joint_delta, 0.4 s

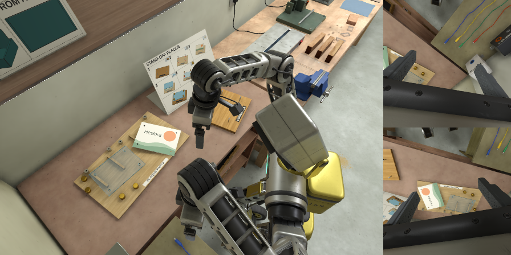R joints 160 -4 -125 57 -15 107 -130, 341 19 436, 0 0 -100, 0 100 0, 110. L joints -7 139 46 93 -36 110 -143, 312 257 400, 0 0 -100, 0 100 0, 110. Torso joints 392. Base. Camera 279 441 1030, 13 -57 -81, -97 -23 0

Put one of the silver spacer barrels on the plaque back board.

L500500500501500500500500 B500500354
